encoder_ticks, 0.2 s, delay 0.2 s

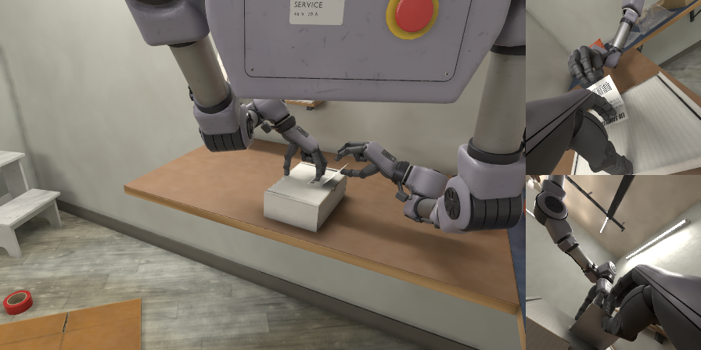R joints 0 8 63 -60 73 58, 452 -116 966, 43 79 -44, 21 38 90, 25, tips 15 26 124, 22 66 126, 5 66 125, -11 40 66, -27 38 59. L joints 30 -9 55 -151 92 80, 496 -12 915, 0 0 -100, 25 97 0, 76, tips 14 -2 125, 25 -93 126, 5 -93 126, -11 -40 66, -27 -38 60. Torso joints 587. Base. Camera -459 72 1350, 91 3 -42, 4 -100 2
2050,2136,2770,1370,2882,2710,25,15,26,124,22,66,126,5,66,125,-11,40,66,-27,38,59,2387,1943,2670,325,3090,2954,76,14,-2,125,25,-93,126,5,-93,126,-11,-40,66,-27,-38,60,587,0,0,2048

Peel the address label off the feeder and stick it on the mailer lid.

2007,2182,2870,1397,2860,2768,65,15,-1,123,24,84,126,5,84,125,-11,40,66,-27,38,59,2446,2036,2639,479,3155,2933,96,15,12,123,26,-105,124,5,-107,125,-11,-40,66,-27,-38,59,587,0,0,2048
